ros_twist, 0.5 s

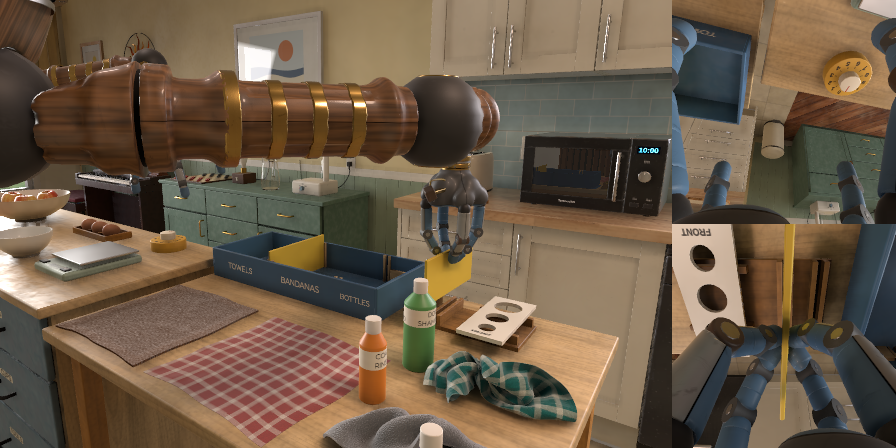R 847 -346 146, 0 0 -100, 70 72 0, 5, tips 0 -12 177, 12 2 177, 2 13 177, -11 -2 177. L 680 349 269, 25 7 -97, -84 50 -18, 195, tips 0 110 179, 110 0 179, 0 -110 179, -110 0 179. Base. Camera -69 -758 437, 77 60 -23, 62 -79 0

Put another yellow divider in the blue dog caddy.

right_twist: {linear: {x: -0.001, y: 0.046, z: 0.079}, angular: {x: 0.00, y: 0.00, z: 0.00}}
right_gripper: {position: 0.000}
right_thumb: {thumb_x: 0.002, thumb_y: 0.000, thumb_z: 0.000}
right_index: {index_x: 0.000, index_y: -0.004, index_z: -0.002}
right_middle: {middle_x: 0.000, middle_y: 0.000, middle_z: 0.000}
right_ring: {ring_x: 0.000, ring_y: 0.004, ring_z: 0.000}
left_twist: {linear: {x: 0.000, y: 0.000, z: 0.000}, angular: {x: 0.00, y: 0.00, z: 0.00}}
left_gripper: {position: 0.195}
left_thumb: {thumb_x: 0.000, thumb_y: 0.000, thumb_z: 0.000}
left_index: {index_x: 0.000, index_y: 0.000, index_z: 0.000}
left_middle: {middle_x: 0.000, middle_y: 0.000, middle_z: 0.000}
left_ring: {ring_x: 0.000, ring_y: 0.000, ring_z: 0.000}
cmd_vel: {linear: {x: 0.000, y: 0.000}, angular: {z: 0.000}}
